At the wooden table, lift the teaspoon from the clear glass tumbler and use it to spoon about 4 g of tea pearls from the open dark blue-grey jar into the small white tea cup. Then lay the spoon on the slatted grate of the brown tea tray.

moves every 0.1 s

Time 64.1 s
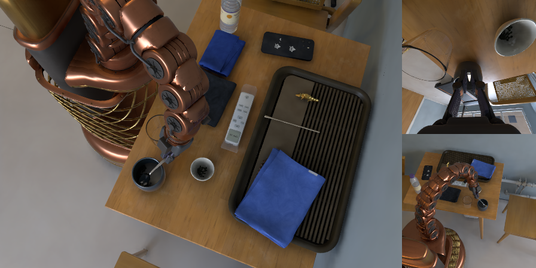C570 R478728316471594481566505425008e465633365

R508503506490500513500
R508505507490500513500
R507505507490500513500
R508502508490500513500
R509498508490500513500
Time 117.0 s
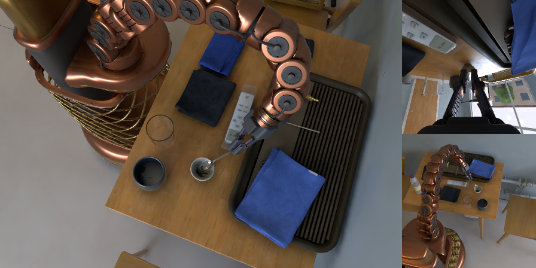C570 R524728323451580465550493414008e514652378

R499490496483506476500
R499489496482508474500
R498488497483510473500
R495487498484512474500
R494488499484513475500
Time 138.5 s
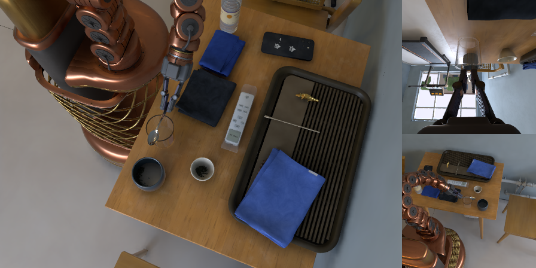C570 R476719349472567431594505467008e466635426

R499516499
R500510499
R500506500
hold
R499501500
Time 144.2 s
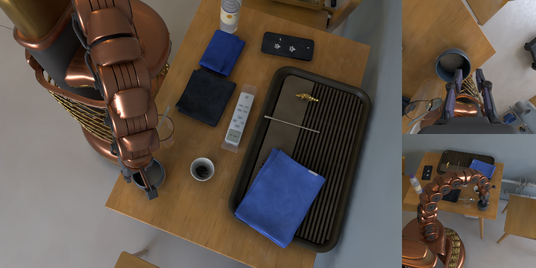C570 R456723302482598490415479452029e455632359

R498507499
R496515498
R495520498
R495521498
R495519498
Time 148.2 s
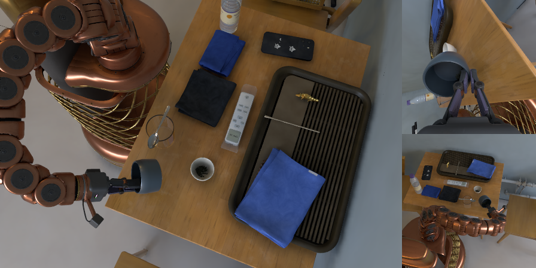C570 R454735297583554516455581462005e391669336

R502501500505500482500e490526489
R502500499504500482500e491525488
R501500500504500484500e492522489
R501501500503501486500e492520491
R502500501503500489500
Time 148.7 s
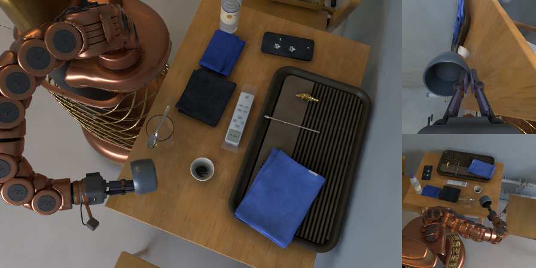C570 R455735297595526518480593469005e386682331

R501499501502500493500
R500500500501500497500
hold
R502500500499500503500
R503500500499500507500
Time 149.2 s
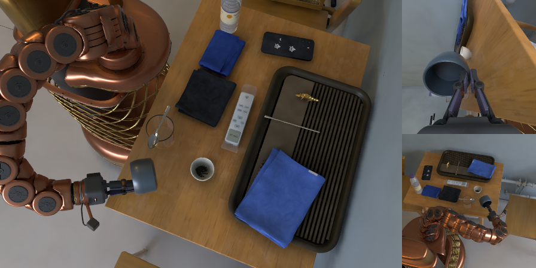C570 R456735297595525519481593469005e386684330

R503499501498500511500
R503498501496500514500
R502498501495500517500
R501498501496500518500
R499498500496500518500
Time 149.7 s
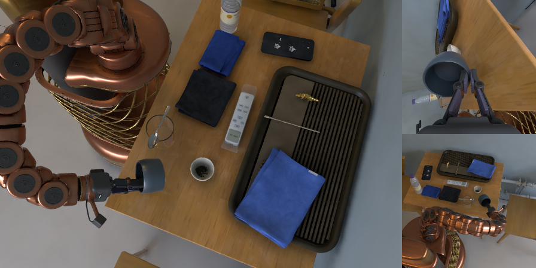C570 R457735297583553516455581463005e391669333

R498496500496500518500
R498497500496500518500
R498497501496500517500
R498496500495500517500
R499495500495500518500
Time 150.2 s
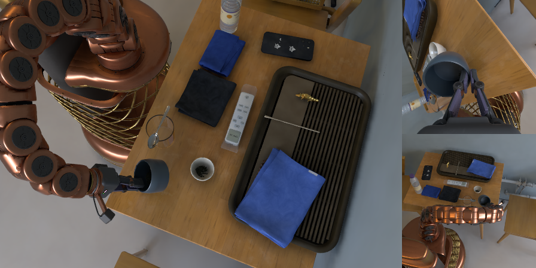C570 R456733297561579510431558456005e403652338

R499496501496500518500
R499497501496500518500
R499497501496500518500
R500497502496499518500
R500498503496499517500
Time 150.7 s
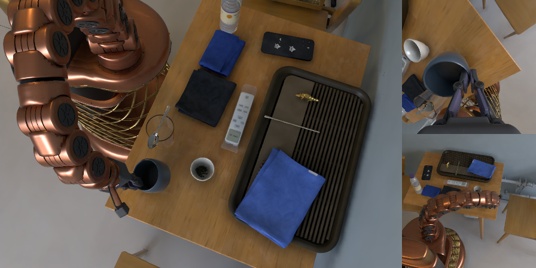C570 R455732298531595502417528452005e423639344

R500499503496500517500
R500499503495500518500
R501498503495500518500
R501499503496500518500
R501500504496500517500
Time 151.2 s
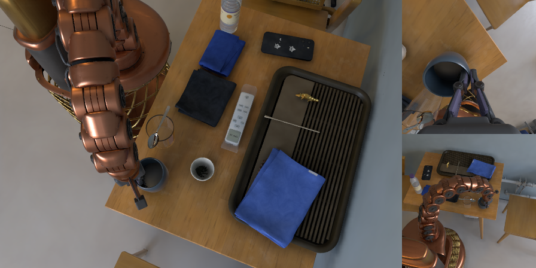C570 R455732299498600494413495452005e447636351

R501502504497500515500
R501504505497500512500
R501506504498500507500
R501506504499500504500
hold
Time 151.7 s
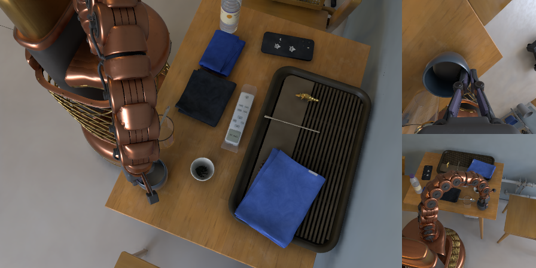C570 R456734301482598489415479452005e461638357

R501503501501500500500
hold
hold
hold
hold
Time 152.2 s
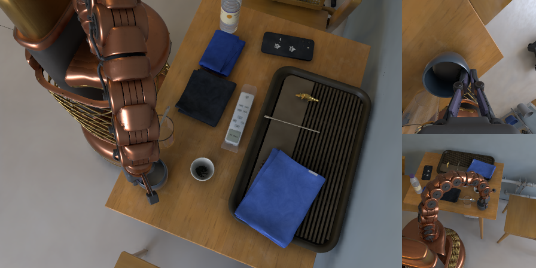C570 R456734301483598490415480452005e461639356

hold
R500499500500500500500
hold
hold
hold
R500499500
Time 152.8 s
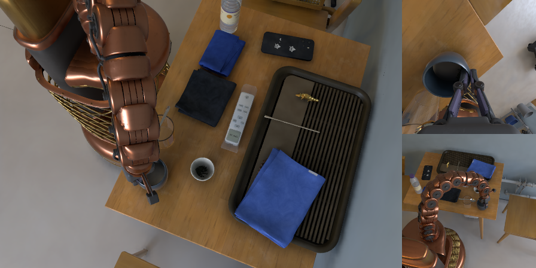C570 R456734301483598490415480452005e461639356

hold
hold
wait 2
R500500500500500500523
hold
hold
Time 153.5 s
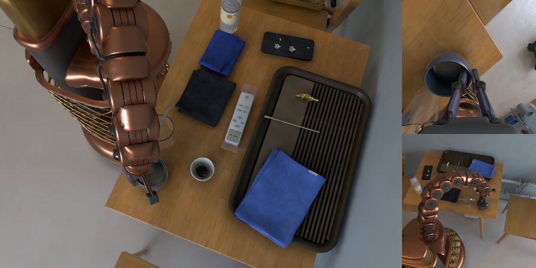C570 R456734301482598490415480452014e461638356

hold
hold
hold
R501497501
R502491502500500501500
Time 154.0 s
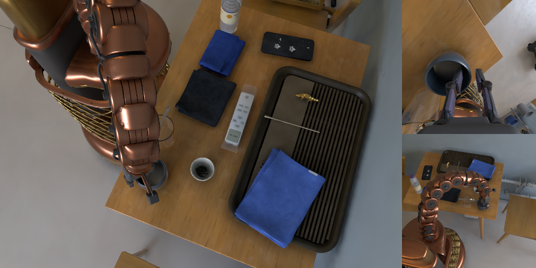C570 R456733301482598490415480452029e461638357

R504484504500498502500
R505479507500494503500
R506480509501489505500
R505485510501486508500
R504490510502484509500
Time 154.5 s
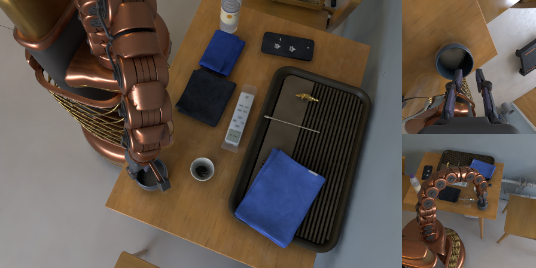C570 R459724306475596487427472438029e465634364

R504491511502483510500
R504491512502483510500
R504491513501483509500
R504492512502483509500
R504492512502483509500
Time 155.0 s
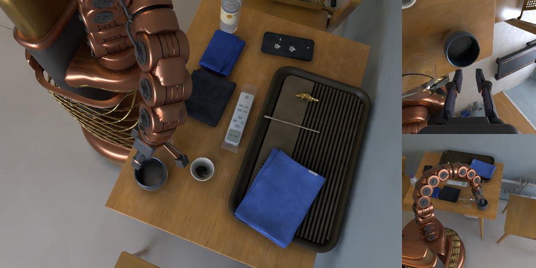C570 R461719312464591479456464418029e472633375

R505491511502483509500
R505490511501483509500
R505491511501483509500
R504491512502484510500
R504492512502484510500
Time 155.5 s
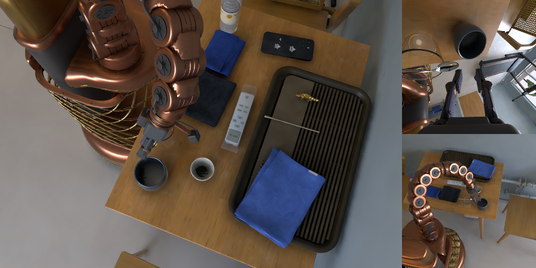C570 R463714319457585469490461408029e476633388

R505492511502483509500
R505491511501483509500
R505490511501483509500
R505491512502483509500
R505493512502484509500
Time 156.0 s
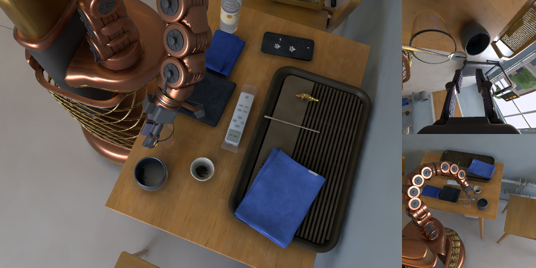C570 R466710325456578456526465410029e477632401

R505496514502484509500
R506500516502483509500e501505528
R507502517501483509500e501507529
R508503517501483509500
R508504518502483509500
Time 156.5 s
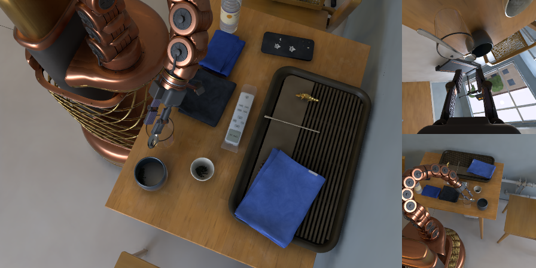C570 R469711334459572444559474423029e476635415

R508504518502483509500
R507505518502484509500
R508504517502484509500
R508504517502483509497
R507504518502483509500
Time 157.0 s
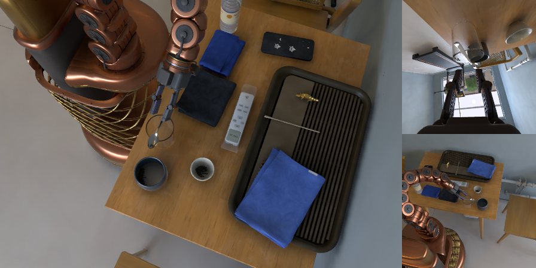C570 R473713343466567433583488446028e472637428

R507503517502484509500
R507503516502485508500
R505503513501488506500
R504502508501493504500
R503501504501496502500
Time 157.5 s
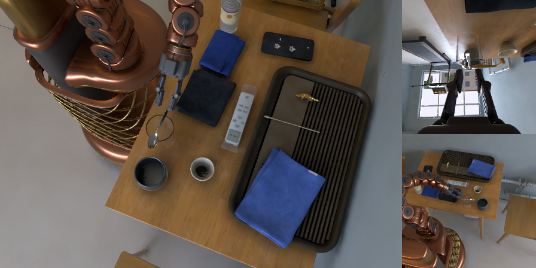C570 R476715350474564428594499465026e467639436

R502501502501498501500
hold
hold
hold
R500506499
R499513499
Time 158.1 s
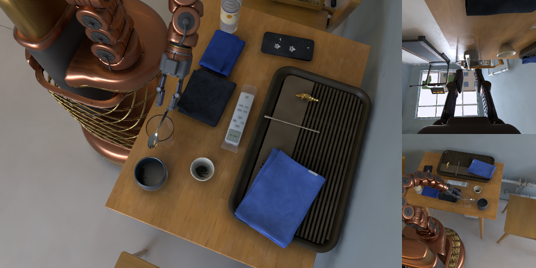C570 R476716350474564428594500466026e467639436

R499516499
R498516499
R498514499501500501500e504500488
R499510499e497489476
R500506499500499500500e493486472
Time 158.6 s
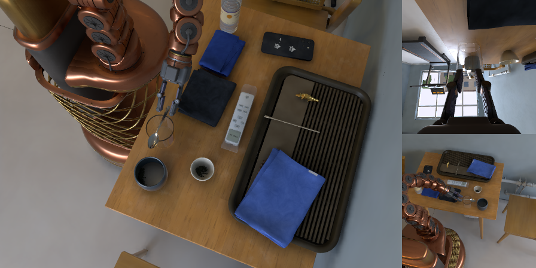C570 R475723349473564428594501466026e470640431

R501504499e493489476
Re496494485
hold
hold
R500500500500500499474
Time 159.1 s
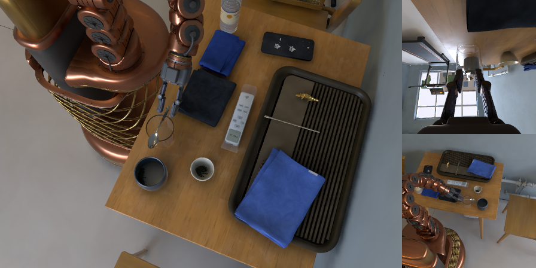C570 R476724349474564428594500467026e468637424

hold
R500500500500500500500
hold
hold
hold
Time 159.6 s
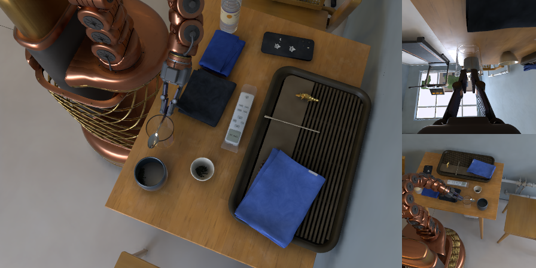C570 R476724349474564428594500467008e468637425

hold
hold
hold
hold
R500493500
R501486499501501500500
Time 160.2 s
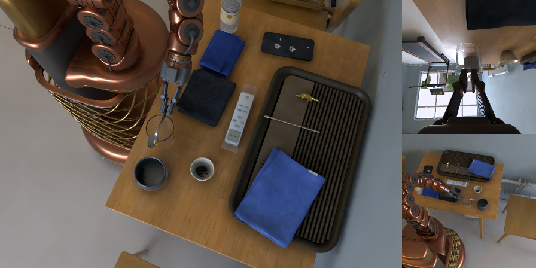C570 R476723349474564428594500467008e467637424

R503482495502504499500
R504482490503507497500
R508486485504511495500
R509492481505514494500
R511496479506515494500
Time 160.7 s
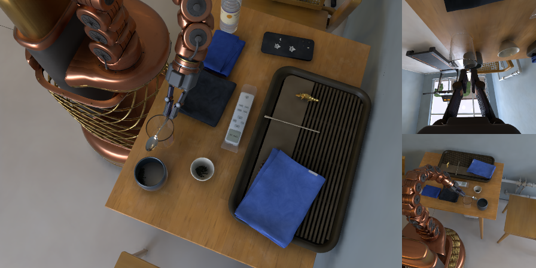C570 R480715343468573440586497450008e466629411

R510497479507515494500
R511496479506514493500
R511496480506515493500
R511497480506515493500
R511496479506515493500
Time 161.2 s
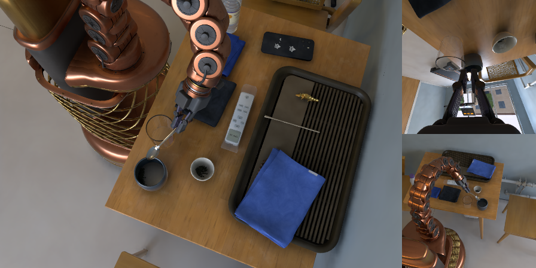C570 R486713332463584461568496427008e469627389

R511496479506515493500
R511497480507515494500
R511496480507515494500
R511497480506515494500
R512497479506515493500
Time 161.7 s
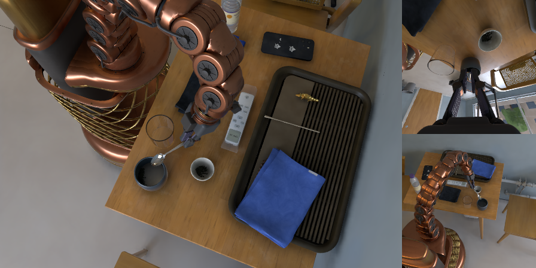C570 R492710321466593483545500411008e472629370

R512498480507515493500
R510501482506513495500
R508506486504511496500
R505509492502506497500
R501509497
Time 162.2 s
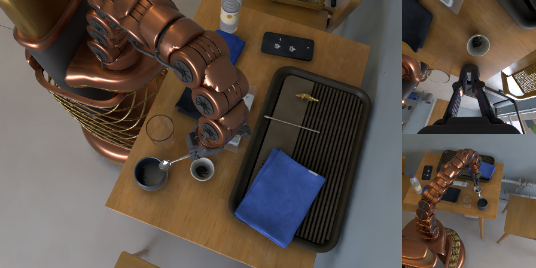C570 R496712314472596497528505404008e476635357

R500507500500500500500
R500504500
hold
R500501500
hold
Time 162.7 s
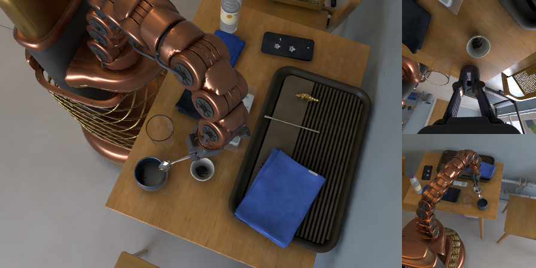C570 R496714314472596497528505404008e476636357

hold
R495500498500502498500
R488501496501503497500
R480501492501505494500
R475503490501506492500
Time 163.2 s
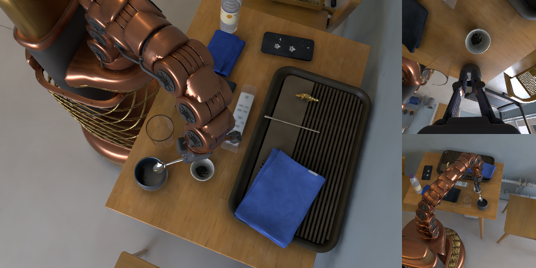C570 R490715312478598499523504403008e469635355

R473507491501505490500
R475512494502504488500
R482515496502502488500
R489515497502501489500
R495515499501500495500
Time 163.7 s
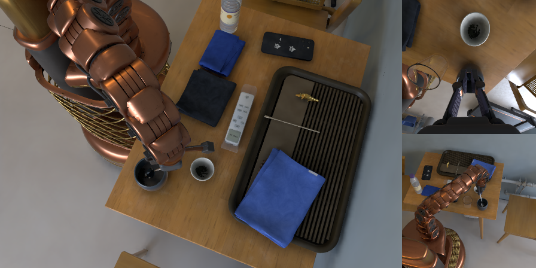C570 R480721309497600503519504402008e447638349

R498514500500500501500
R499510500499500504500
R498505499499500505500
R496502498
R494501499
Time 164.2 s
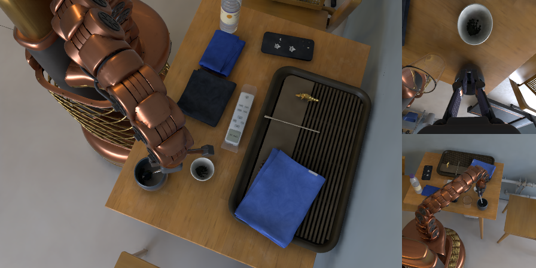C570 R479726308492600502519504402008e449639348

R494500499
R495500499
hold
R498501500
R501502500500500503500
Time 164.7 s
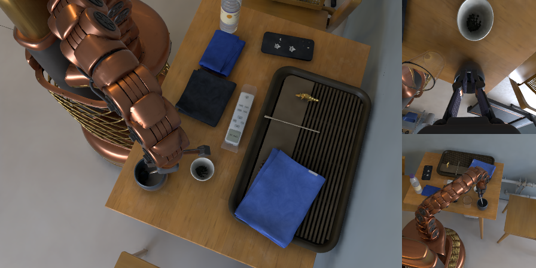C570 R477726308492600502519504402008e448639348

R503503501499500506500
R506503501498500510500
R508502501498500513500
R509502501498500515500
R509502501497500516500
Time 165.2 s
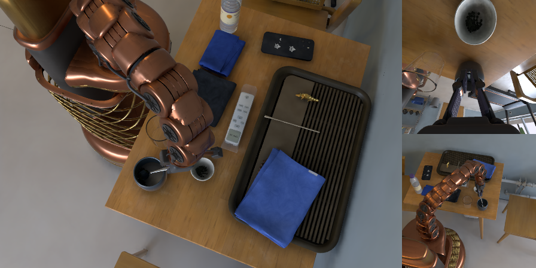C570 R481727308471596499518505402008e463640349

R509503501498500516500
R509503502498500516500
R510504501497499516500
R510504501497499517500
R511502502498500517500
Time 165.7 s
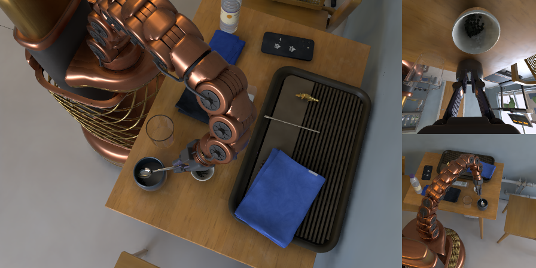C570 R486729309444582495517505402008e487647352

R512500502498500516500
R512498503498498515500
R515499505498496513500
R523499511498492508500
R532500515499487503500
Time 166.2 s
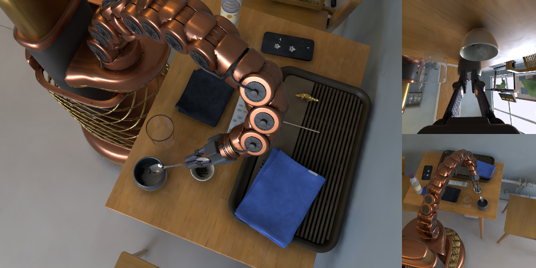C570 R496728313428568486524505403008e506656358

R538501517500484500500
R538501518501484500500
R538500518501484500500
R537500516500486499500
R533501512501490496500
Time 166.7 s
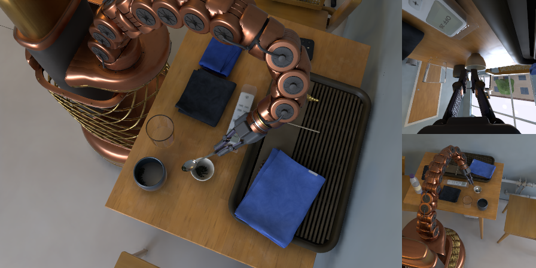C570 R516728322435569467550506414008e517657374

R528502506504495493500
R520501501504498493500
R513501499502499495500
R507500499501500497500
R504500500
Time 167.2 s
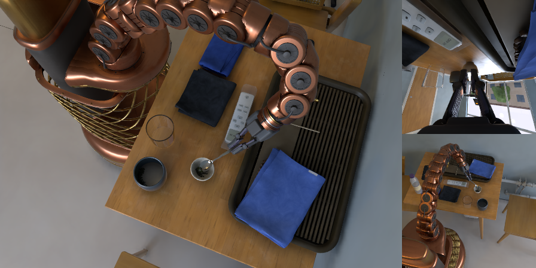C570 R524729323442575469553506415008e519656375

R501500500
hold
hold
hold
hold
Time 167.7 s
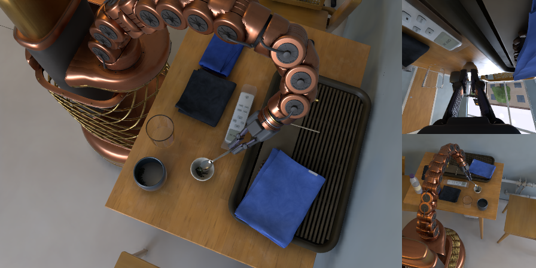C570 R524729323442576469553506415008e519656375

hold
R500499499498501496500
R500497498494502491500
R500494498490504485500
R500493497486506480500
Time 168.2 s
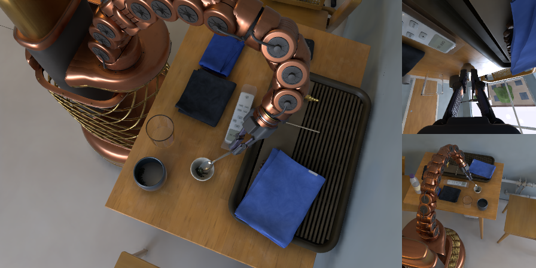C570 R524728322451579464550492414008e514651376

R499491496484507476500
R499490496483508474500
R498488498483510474500
R495487498484512474500
R493488499484513475500
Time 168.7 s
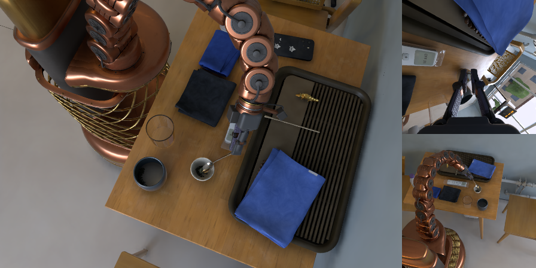C570 R523722321483580442516445418008e497640388

R492488499484514475500
R492489498485515476500
R492489498487516477500
R492492498488516479500
R493492498489515482500
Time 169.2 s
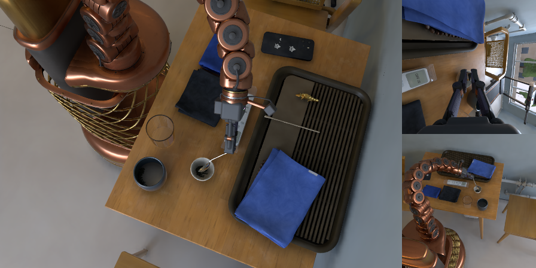C570 R519717320496568427472429435008e493642407

R495496498492511487500
R497497500496507492500
R500498500498503496500
R501498500500500500500
R500496499503498502500
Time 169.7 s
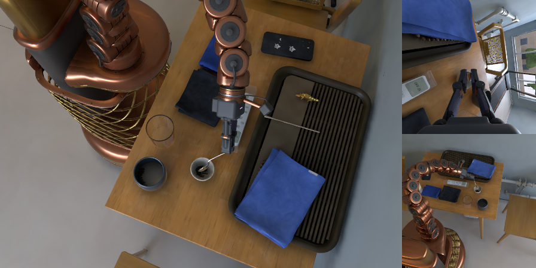C570 R518716319496563422455430445008e494645412

R498491498507495504500
R496484496513491508500
R493479495518488511500e471464458
R488485494522487513500e473472455
R483494495523485514500e477481453
